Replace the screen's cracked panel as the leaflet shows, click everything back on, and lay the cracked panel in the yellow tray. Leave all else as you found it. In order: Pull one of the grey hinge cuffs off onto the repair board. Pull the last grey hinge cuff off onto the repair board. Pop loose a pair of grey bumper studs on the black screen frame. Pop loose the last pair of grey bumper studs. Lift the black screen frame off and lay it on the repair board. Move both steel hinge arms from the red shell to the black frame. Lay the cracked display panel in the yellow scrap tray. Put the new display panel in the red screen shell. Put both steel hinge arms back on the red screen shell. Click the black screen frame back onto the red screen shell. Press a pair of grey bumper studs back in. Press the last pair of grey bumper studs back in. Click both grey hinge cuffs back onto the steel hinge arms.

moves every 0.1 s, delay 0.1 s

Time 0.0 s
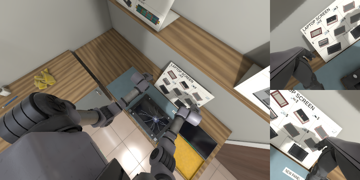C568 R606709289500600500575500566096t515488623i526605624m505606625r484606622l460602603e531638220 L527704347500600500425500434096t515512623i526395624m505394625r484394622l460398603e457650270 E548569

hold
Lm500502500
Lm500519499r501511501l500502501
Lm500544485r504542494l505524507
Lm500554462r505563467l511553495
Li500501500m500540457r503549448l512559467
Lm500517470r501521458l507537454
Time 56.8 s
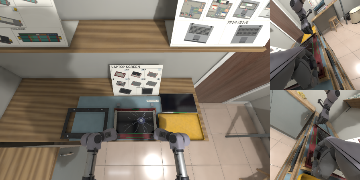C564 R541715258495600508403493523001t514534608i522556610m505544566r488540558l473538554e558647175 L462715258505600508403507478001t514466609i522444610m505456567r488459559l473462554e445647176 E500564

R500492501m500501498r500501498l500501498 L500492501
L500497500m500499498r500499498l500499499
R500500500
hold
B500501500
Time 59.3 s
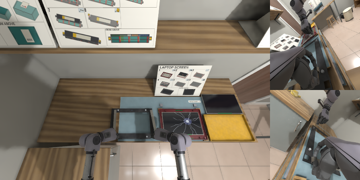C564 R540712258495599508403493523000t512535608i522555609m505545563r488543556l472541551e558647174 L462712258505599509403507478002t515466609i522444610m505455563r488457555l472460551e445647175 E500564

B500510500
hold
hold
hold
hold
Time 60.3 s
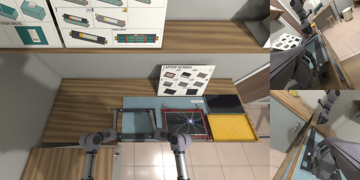C564 R540713258495599509403493523000t513535607i522555609m505545563r488543556l472541551e557647175 L462713258505600508403507478002t515466609i522444610m505455563r488457555l472460551e445647176 E500564

R494521508t510525485 L502521508499500500500
R497516504 L501516503
R498510501 L500510502
R500505500 L500505501
R500502500
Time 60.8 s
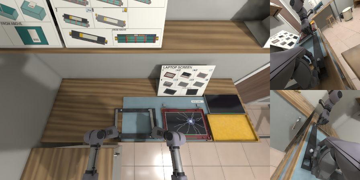C564 R538723262495599510403493522000t514535608i522555609m505545563r488543556l472541551e554649180 L463723262505600506403507478002t514466609i522444610m505455563r488457555l472460551e446649182 E500564

hold
hold
hold
Rt504514493i499486491 Lt503486493i499514491
Rt499500500i500499500 Lt500500499i500501500
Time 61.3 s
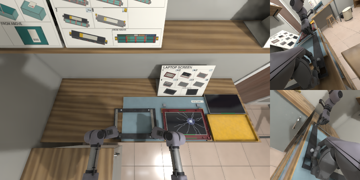C564 R538723262495599511403493523001t515535608i522555609m505545563r488543556l472541551e554649180 L463723262505600506403506478002t515466608i522444610m505455563r488457555l472460551e446649182 E500564

Rt500499500i500501500 Lt500501500i500499500
Lt500501500
Rt501500499i500500499 Lt500501500i500499500
Rt501500499i500500499 Lt500501500i500499500
Rt501496499i501505499m500500501 Lt500505500i500495500m500500501r500500501
Rt501495500i500507500m500499505r500498505l500498504 Lt501506500i501493499m500501505r500502505l500501504
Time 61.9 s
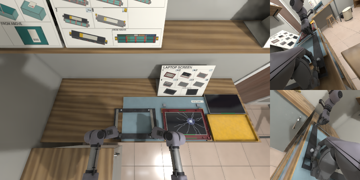C564 R538723262495599511403493523005t514532608i522558609m505545563r488543556l472541551e554649180 L463723262505600506403507478005t514469608i522441610m505455563r488457555l472460551e446649182 E500564

Ri501506500m500500506r500497506l500499504 Lt501503500i500495499m500500506r500501505l501502505
Rt500500501i500502501m500500506r500497507l500499504 Lt501499500i500499499m500500506r500501505l500502505
Rm500500506r500499505l500499504 Lm500500506r500501506l500501504
Rm500499505r500500504l500499504 Lm500501505l500500503
R500497500t501501500l500499503 L500497500
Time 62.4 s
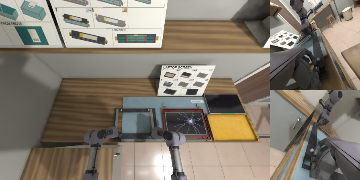C564 R538723262495599511403493523011t515528608i522564610m505544572r489540564l473538557e554649180 L463723262505600506403507478010t515471608i522436609m505456572r489460564l473463558e446649182 E500564

R500493500 L500493500r500500501
R500487500 L500487500r500500501
R500480500 L500480500
R500481500 L500481500
R500490500 L500490500
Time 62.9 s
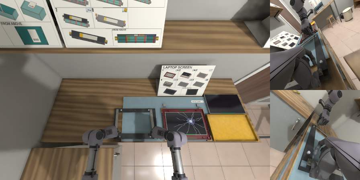C564 R538717262495599511403493523010t516529608i522564610m505543574r489540566l473538559e554648179 L463717262505600506403507478009t515471608i522436609m505457574r489460566l473462559e446649181 E500564

R500498500
hold
L500500500
hold
hold
L501500500
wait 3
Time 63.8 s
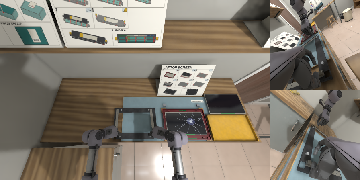C564 R538715262495599511403493523010t516529608i522564610m505543574r489540566l473538559e554648178 L463715262505600506403507478009t515471608i522436609m505457574r489460566l473462559e446649180 E500564

R499495510499505501500t500498500i500502500 L501495510499495499500t500502500i500498500
R498491520497511502500t500495500i501505500 L503491521498489499500t500506500i500494500
R497491530496514502500t500491502i501508500 L504491530497486498500t500509501i501491501
R496494533495516502500t500489501i501510500 L504494533497485498500t500510501i501490500
R496496535495517503500t500489502i501511502 L503496535497483498500t500511503i501490503
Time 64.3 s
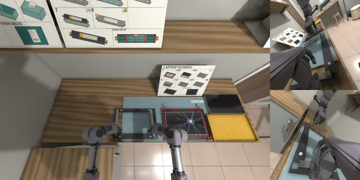C564 R537713269494600508407492535017t516524609i523569610m505543574r489540566l473538559e553650182 L464713269506600504406507466018t515476608i523431610m505457574r489460566l473462559e448650184 E500564

R496497535495516503500t500490506i501511507 L504497535497483498500t500510506i501490507
R497498535495516503500t500494505 L505498535497483497500
R496498535496516503500t499496504 L505498535497484497500t500504504
R497498528498510501500 L503498528498490499500
R498498519499504500500 L503498519499496500500
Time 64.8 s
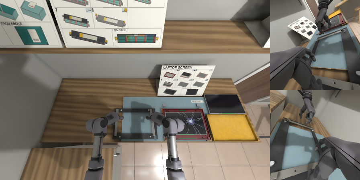C564 R535711287490599501422491561038t515510615i524583617m505543574r489540566l473538559e549652196 L467711288510599500421508439038t515490615i524417617m505457574r489460566l473462559e452652197 E500564

R499499510 L501499510
hold
L500500499
hold
hold
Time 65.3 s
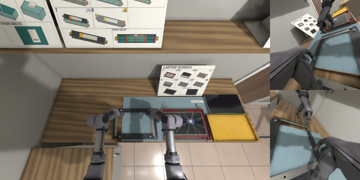C564 R535711292490599500424492564039t515510616i524583617m505543574r489540566l473538559e548652201 L467711293510599500423508436038t515490616i524417617m505457574r489460566l473462559e453652201 E500564

hold
B500497500
B500491500
B500481500
B500471500
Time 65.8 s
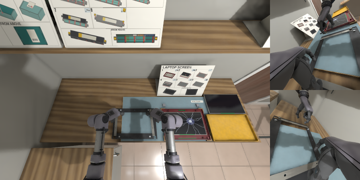C564 R534711292490599500424492564039t515510616i524583617m505543574r489540566l473538559e547652201 L467711293510599500423508436038t515490616i524417617m505457574r489460566l473462559e452652201 E500564

B499462499
B499453499
B499445499
B499439499
B499434499
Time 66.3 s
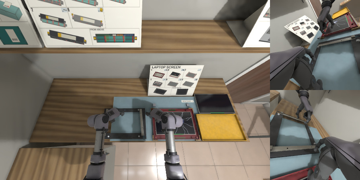C564 R535711292490599500424492564039t515510616i524583617m505543574r489540566l473538559e545652201 L467711293510599500423508436038t515490616i524417617m505457574r489460566l473462559e450652201 E500564

B500432499
B500431499
B499430499
B499428500
B499433500
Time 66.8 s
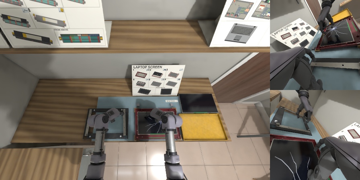C564 R535711292490599500424492564039t515510616i524583617m505543574r489540566l473538559e545652201 L467711293511599500423508436038t515490616i524417617m505457574r489460566l473462559e449652201 E500564

B499436499
B499441499
B499448499
B500457499
B500464499
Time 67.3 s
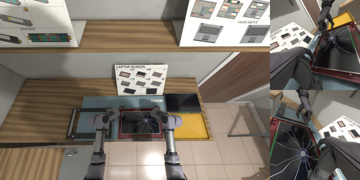C564 R535711292490599500424492564039t515510616i524583617m505543574r489540566l473538559e546652201 L467711293510599500423508436038t515490616i524417617m505457574r489460566l473462559e451652201 E500564

B500474500
B500484500
hold
hold
hold
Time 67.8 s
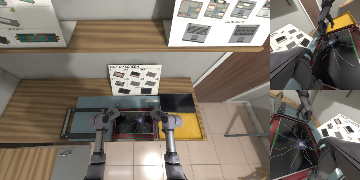C564 R535711292490599500424492564039t515510616i524583617m505543574r489540566l473538559e548652201 L467711293510599500423508436038t515490616i524417617m505457574r489460566l473462559e453652201 E500564

hold
hold
hold
R500501500 L500501500
R499508501 L499508500
R499515501 L498515500
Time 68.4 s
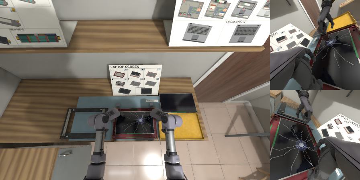C564 R535711292490599500424492564039t515510616i524583617m505543574r489540566l473538559e548652201 L467711293510599500423508436038t515490616i524417617m505457574r489460566l473462559e453652201 E500564

R498518501 L497518500500499500500
R499516501 L498516500
R500512501 L499513500
R500508501 L500509500
R500504500
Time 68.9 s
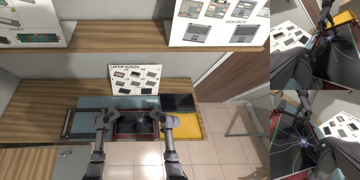C564 R534719293490599500424492564039t515510616i524583617m505543574r489540566l473538559e549652203 L466719293510599500424508436038t515490616i524417617m505457574r489460566l473462559e451653202 E500564

hold
R497501499 L503500500
R494500499t500499500 L506500500
R492500500 L508500500
R493500501 L508500501
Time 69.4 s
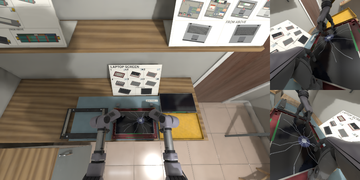C564 R533720293490599500424492564039t515510616i524583617m505543574r489540566l473538559e548652203 L468720293510599500424508436039t515491616i524417617m505457574r489460566l473462559e452652203 E500564

R495500500t501501500
Rt502503499 L504500500t502496499
R497501500500500501500t503504499 Lt503495499
Rt504505499 Lt504494499
R497499500t505505499 L503499500
R497497500 L503497500t505494498
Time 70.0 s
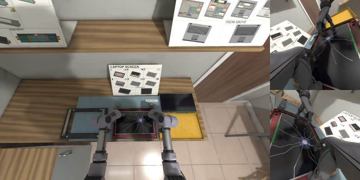C564 R532720293490600500423493564041t513507616i524583617m505543574r489540566l473538559e546652203 L469720293509600500423507436041t512493617i524417617m505457574r489460566l473462559e454652203 E500564

R497495500t506506498 L503495501t506494498
R497492501 L503492501t507493497
R497490500t507506498 L504490500
R496488500t507506498 L504488500t507493497
R496487500t507507497 L504487500
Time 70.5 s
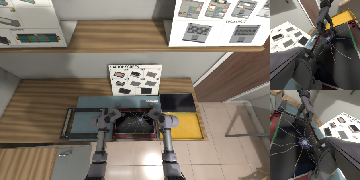C564 R532716293490600500423492563041t513508616i524583617m505543574r489540566l473538559e546652202 L469716293509600500423507436040t513492616i524417617m505457574r489460566l473462559e454652202 E500564

R496487501t508507497 L504487500t508493497
R496490501t508507497 L504491500
Rt508507497 Lt508493497
Rt508508497 Lt508493497
Rt508508497
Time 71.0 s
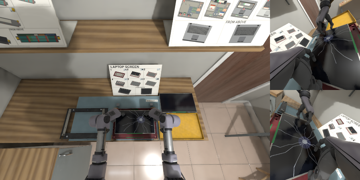C564 R532712293491600500423493563040t514509616i524583617m505543574r489540566l473538559e546652202 L468712293509600500423507436039t514491616i524417617m505457574r489460566l473462559e455652201 E500564

hold
Rt509508497 Lt508492497
hold
Rt509508496 Lt509492497
Rt508509496 B500495500
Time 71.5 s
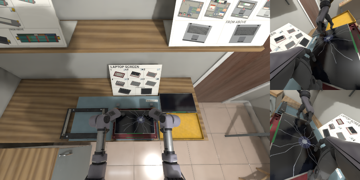C564 R532712293491600500423493563040t515509616i524583617m505543574r489540566l473538559e546652202 L468712293509600500423507437039t514491616i524417617m505457574r489460566l473462559e455652201 E500564

Rt508509496 B499486500
B498474500
Lt509491496 B497463500
R496499500 B497453501
B496446501
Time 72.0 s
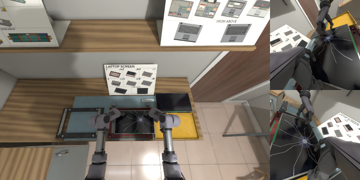C564 R533712293491600500423493563039t515509616i524583617m505543574r489540566l473538559e543652202 L468712293509600500423507437039t515491616i524417617m505457574r489460566l473462559e452652202 E500564

B496439501
B495434501
Rt509509496 Lt509491496 B495431501
Lt509490496 B495430500
B495431500
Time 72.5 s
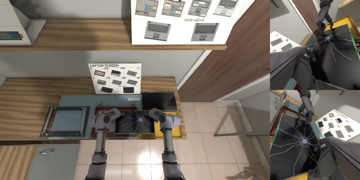C564 R533712293491600500423493563039t515509616i524583617m505543574r489540566l473538559e542652202 L468712293509600500423507437039t515491616i524417617m505457574r489460566l473462559e451652202 E500564

B495434501
B496437501
B496443501
Rt509510496 B496451500
B497459500
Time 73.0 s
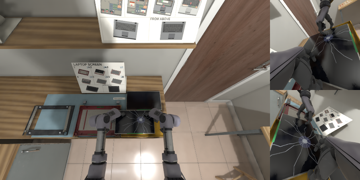C564 R533712293491600500422493563039t515509616i524583617m505543574r489540566l473538559e543652202 L468712293509600500423507437039t515491616i524417617m505457574r489460566l473462559e452652202 E500564

B498468500
Rt509510497 Lt509489496 B499480501
B499490501
hold
Lt509489497
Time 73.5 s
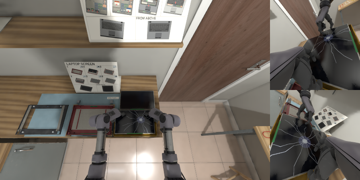C564 R533712293491600500422493563039t515509616i524583617m505543574r489540566l473538559e546652202 L468712293509600500423507437039t515491615i524417617m505457574r489460566l473462559e454652202 E500564

hold
Lt510489497
hold
hold
R497502499498502501500 L510503499498498498500
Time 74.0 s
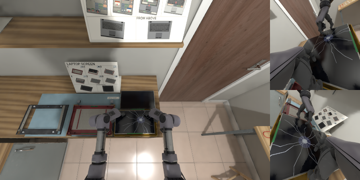C564 R533712293491600500422493563039t515509616i524583617m505543574r489540566l473538559e546652202 L468712293509600500423507437039t516491616i524417617m505457574r489460566l473462559e454652201 E500564

R500505497497502501500t509511496 L512506498t509488496
R499507497499502501500 L512509498
R496509498502502502500 L508510498502499498500
R493510499503502502500 L506510498503499498500
R493509499503502502500 L506508499503498499500t509488496
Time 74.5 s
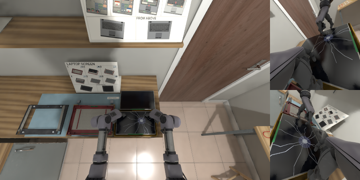C564 R534716291491600500423493563039t515509616i524583617m505543574r489540566l473538559e548652201 L470717292510600500422508437039t516491616i524417617m505457574r489460566l473462559e455652202 E500564

R494506500 L507506500502498499500
R494504500t510511496 L507504500t509487496
L506502500
hold
R496500500t509512497 L504500499
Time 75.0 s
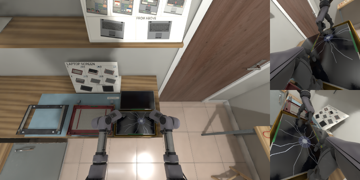C564 R534719291491600502423492563039t516509616i524583617m505543574r489540566l473538559e548652201 L470719292509600503422509438039t516491616i524417617m505457574r489460566l473462559e455652201 E500564

R499499501 L502499499
R501499501500502501500 L500499500
R502499500t507511497 L499499500t507489497
R500499500500502501500 L500500500
R499499500t504509498 Lt504491498
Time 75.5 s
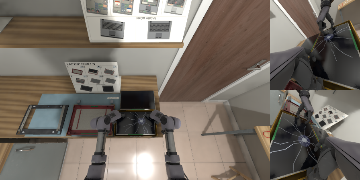C564 R536719291491600503423491563036t520512615i524583617m505543574r489540566l473538559e550652200 L468719292510599503423510437035t519487614i524417617m505457574r489460566l473462559e453652201 E500564

Rt502508499 Lt503492499
Rt501507499 Lt502492500
Lt501493500
Rt501506500 Lt501494500
Rt500505500 Lt500495500
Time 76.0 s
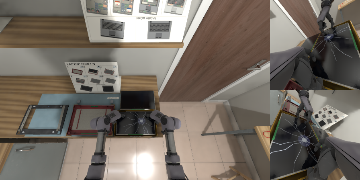C564 R536719291490599503424491564036t519513614i524583617m505543574r489540566l473538559e550652200 L468719292510599503423510437035t518487615i524417617m505457574r489460566l473462559e453652201 E500564

Rt500504500
Lt500496500
Rt500503500
Rt500502500 Lt500497500
Rt499498501 Lt499502501
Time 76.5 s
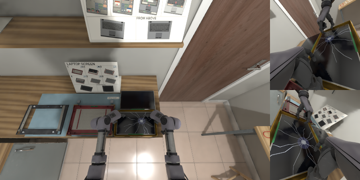C564 R535719291490599503424491564033t518515615i524583617m505543574r489540566l473538559e550652200 L469719292510599503423510436032t518484615i524417617m505457574r489460566l473462559e453652201 E500564

Rt498495501 Lt498505500
Lt498505500
R500499500t499497500 L500499500t499504500
R500497500t499497500 L500497500
R500494500 L500494500t499503500
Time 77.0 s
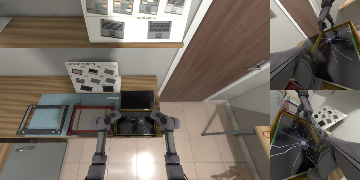C564 R535719292490599503424491564037t516512616i524583617m505543574r489540566l473538559e550652200 L469719292511599503424510436037t516489616i524417617m505457574r489460566l473462559e453652201 E500564

R500489500 L499489500
R501485504 L500485504t499501500
R502482515 L502482515
R504483529499500500500 L503483529499500500500t500499500
R505490542 L503489542
